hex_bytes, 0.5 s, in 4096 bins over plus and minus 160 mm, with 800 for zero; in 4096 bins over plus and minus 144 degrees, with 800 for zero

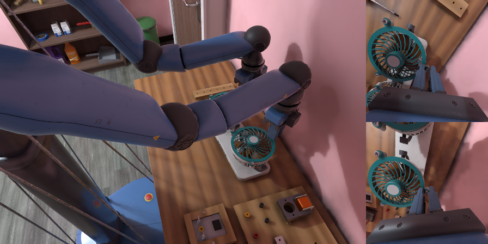R 232 626 460, 0 100 0, 75 0 66, 14. L 175 626 627, 0 100 0, 85 0 52, 14. Base. Camera 768, -6 76 64, 100 8 0

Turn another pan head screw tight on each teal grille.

8018027BF8017FF7A9D948057F57CF8018017AED94800800800
